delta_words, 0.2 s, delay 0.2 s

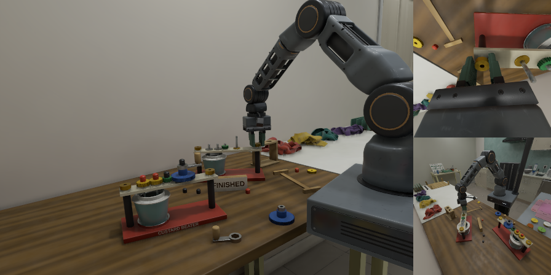R 181 228 999, 0 100 0, -99 0 -12, 26. Base. Camera 365, -1 19 98, 100 6 0

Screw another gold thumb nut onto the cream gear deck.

R down 1 cw 49 close 9 B500500500
